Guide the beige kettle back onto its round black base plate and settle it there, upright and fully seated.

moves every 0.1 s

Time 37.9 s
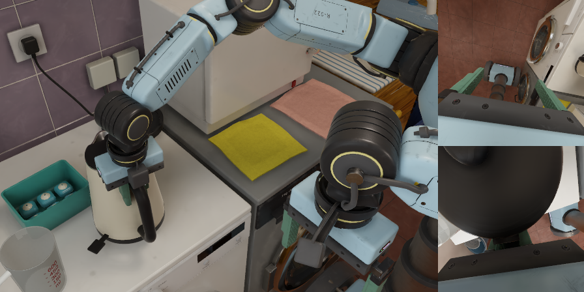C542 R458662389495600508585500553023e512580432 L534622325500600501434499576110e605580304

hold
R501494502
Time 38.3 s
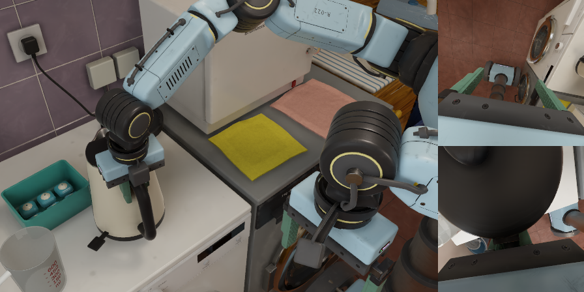C542 R458661391495599509585500553023e512579433 L534622325500600501434499576110e605580304

R505480519503504503500
R504477529504506502500
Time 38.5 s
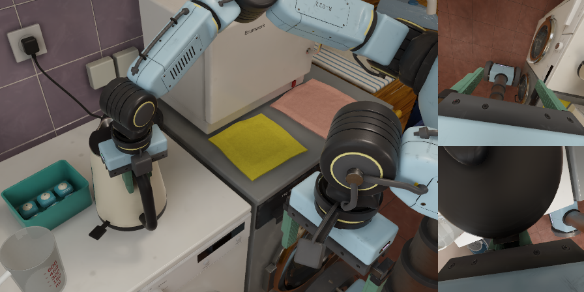C542 R459657395494599510587501549023e513576437 L534622325500600501434499576110e605580304

R503476540504508503500
R500477548504509503500
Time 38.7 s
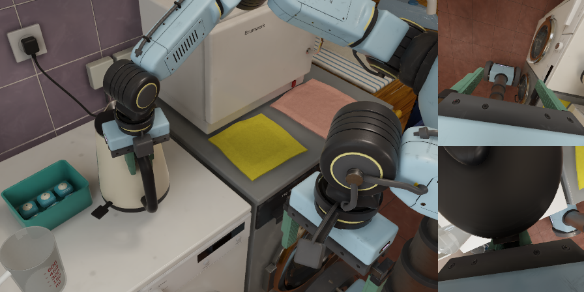C542 R460654402494599511589500545023e514572443 L534622325500600501434499576110e605580304

R496479552504510502500
R493481552503510502500
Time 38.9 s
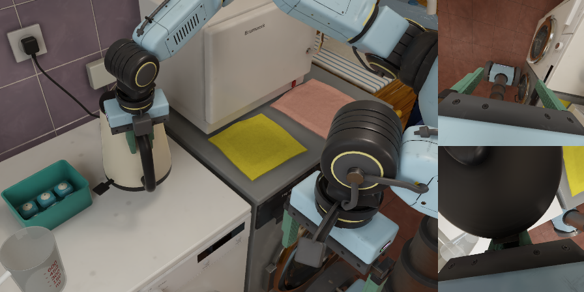C542 R459650413494599513592501539023e516571452 L534622325500600501434499576110e605580304

R491484552503509502500
R490485552502508501500
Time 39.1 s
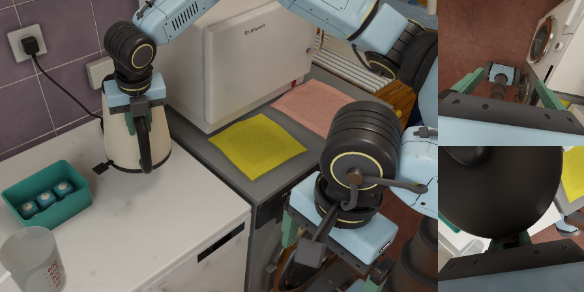C542 R457648424494599513595501532023e518571459 L534622325500600501434499576110e605580304

R489486552502509501500
R488488552503509501500
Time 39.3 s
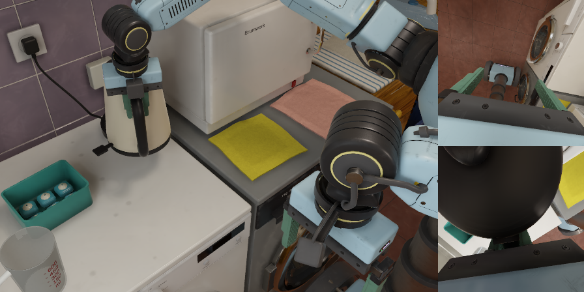C542 R455646436496599513597501525023e519573466 L534622325500600501434499576110e605580304

R487489552503508501500
R486490551503508502500
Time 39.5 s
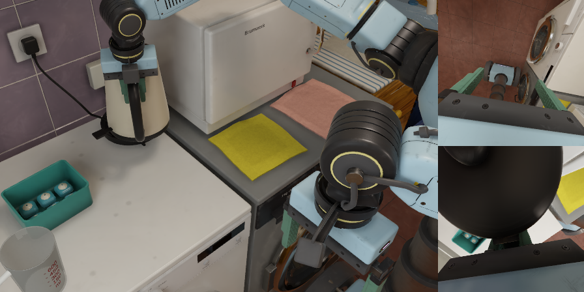C542 R451645450497599514598501518023e520575471 L534622325500600501434499576110e605580304

R486492550503508502500
R486493548503507501500
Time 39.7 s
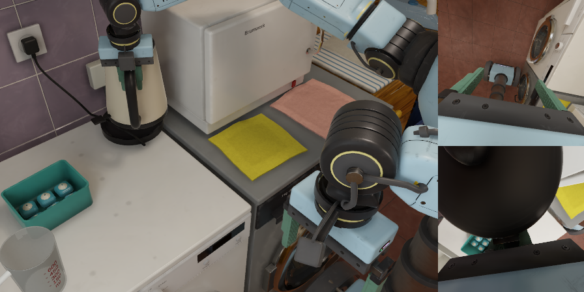C542 R449644459497599514599501513023e521577474 L534622325500600501434499576110e605580304

R486495544503506500500
R487497538503505501500
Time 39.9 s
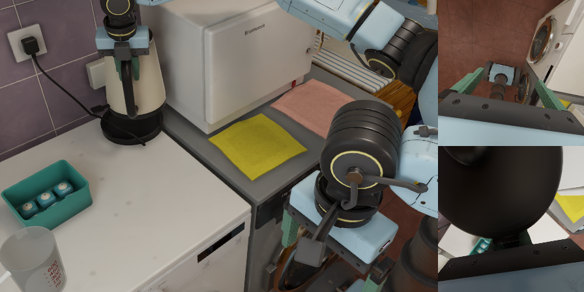C542 R445645471498599514600501507023e520580475 L534622325500600501434499576110e605580304

R488499532503504501500
R490500526503503501500
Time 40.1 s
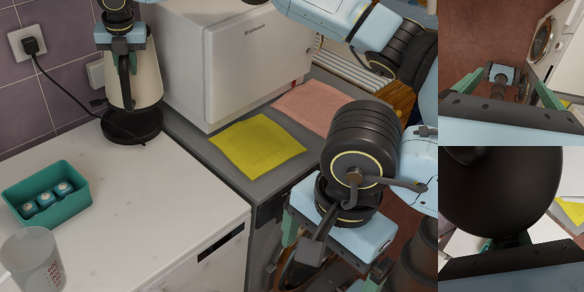C542 R443646478498599513600501505023e519583474 L534622325500600501434499576110e605580304

R491502521504503500500
R493506516
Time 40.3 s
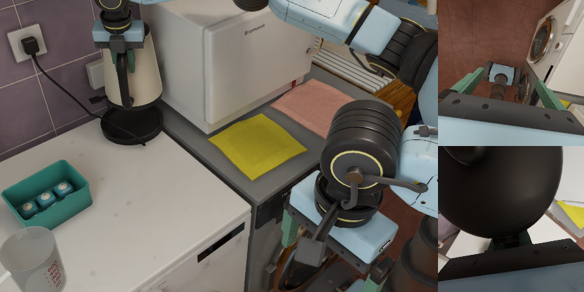C542 R441647481498599514600501503023e517586472 L534622325500600501434499576110e605580304

R495511510503501501500
R498515505
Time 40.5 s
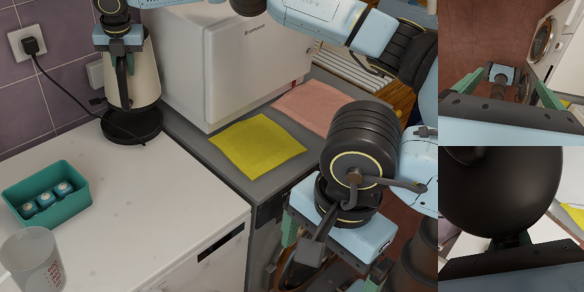C542 R440650484498599514600502502023e516589471 L534622325500600501434499576110e605580304

R500516501503499500500
R502515498504495499500
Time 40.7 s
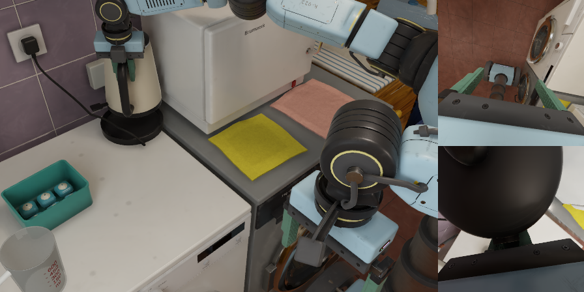C542 R440656484498599514600501504023e515591471 L534622325500600501434499576110e605580304

R504513494503491500500
R505508493503488500500
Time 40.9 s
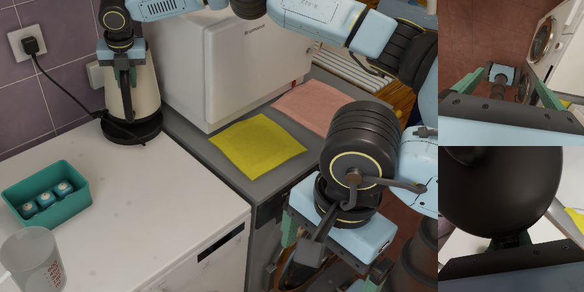C542 R440659483497599514599502510023e516591473 L533622325500600501434499576110e605580304

R507504493503486500500
R506501493503485500500
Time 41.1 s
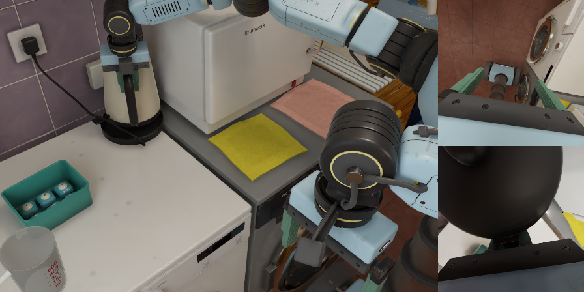C542 R442662481495599514597501523023e517591475 L534622325500600501434499576110e605580304

R506500492502485500500
R505498493503486500500e504495506
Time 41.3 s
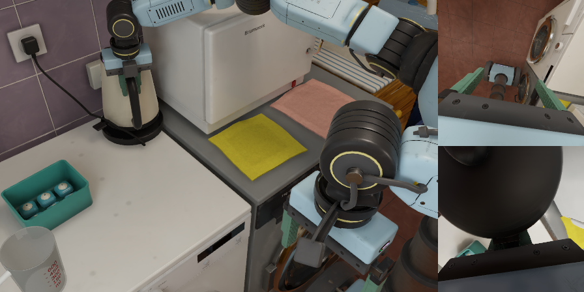C542 R443663479494599513594501535023e519590478 L534622325500600501434499576110e605580304

R504497495503489501500e502496505
R502495496503492501500e503497504
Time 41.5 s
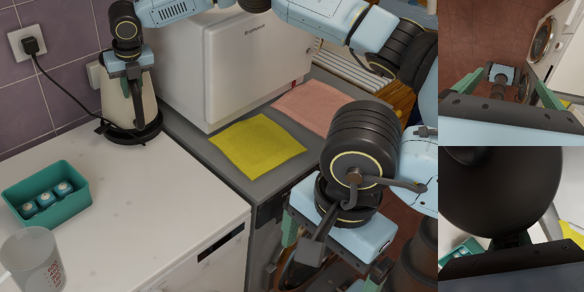C542 R444663479494599513591501541023e520590479 L534622325500600501434499576110e605580304

R502495498503495501500e501497502
R502495499502497501500e501496501
